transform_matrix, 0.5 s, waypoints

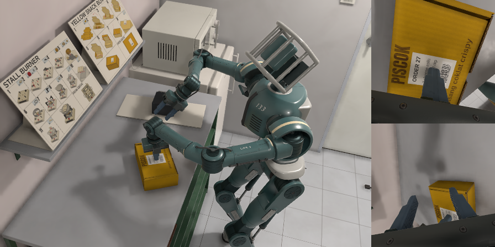R 495 -164 188, 65 6 -76, -75 -9 -65, 60. L 540 4 82, -5 -11 -99, -99 -11 7, 0. Base. Camera 667 1218 1308, -16 -75 -64, -99 16 5
right matrix: 0.108 -0.755 0.647 0.495 -0.994 -0.093 0.057 -0.164 0.017 -0.649 -0.760 0.188; gripper: 0.060
left matrix: 0.114 -0.992 -0.054 0.540 -0.988 -0.108 -0.107 0.004 0.100 0.066 -0.993 0.082; gripper: 0.000
base: 0.000 0.000 0.000

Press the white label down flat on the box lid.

right matrix: 0.107 -0.757 0.645 0.496 -0.994 -0.093 0.055 -0.164 0.019 -0.647 -0.762 0.187
left matrix: 0.114 -0.992 -0.060 0.516 -0.989 -0.107 -0.106 0.002 0.098 0.071 -0.993 0.097
